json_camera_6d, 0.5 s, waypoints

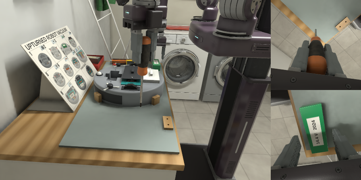R 131 -207 1193, -3 89 46, -100 -3 0, 66. L 20 -86 497, -3 89 46, 85 -22 48, 30. Base. Camera 436, 3 -89 -46
{"right": {"position": [0.131, -0.207, 1.193], "rotation": [-0.012, 0.458, -0.889, -0.999, -0.034, -0.004], "gripper": 0.066}, "left": {"position": [0.020, -0.086, 0.497], "rotation": [-0.528, -0.405, 0.746, 0.849, -0.217, 0.483], "gripper": 0.030}, "base": [0.000, 0.000, 0.000]}

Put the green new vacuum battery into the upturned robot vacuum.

{"right": {"position": [0.129, -0.172, 1.209], "rotation": [-0.003, 0.459, -0.888, -1.000, -0.029, -0.011], "gripper": 0.066}, "left": {"position": [0.020, -0.087, 0.497], "rotation": [-0.528, -0.404, 0.747, 0.848, -0.216, 0.483], "gripper": 0.021}, "base": [0.000, 0.000, 0.000]}
